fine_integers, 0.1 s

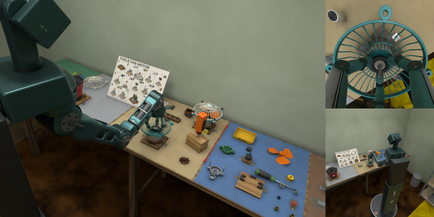R 629 93 903, -1 0 -100, -86 -51 0, 37, tips 0 -27 152, 23 13 152, -23 13 152. Base. Camera -162 -610 1747, 63 53 -56, 68 -73 7
62916,9293,90256,-27295,15541,105,3663,0,-2694,15169,2295,1325,15211,-2287,1320,15157,0,0,0

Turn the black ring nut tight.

62840,9236,90247,-27057,16038,-13,3764,0,-2780,15162,2395,1325,15211,-2365,1308,15144,1,0,5
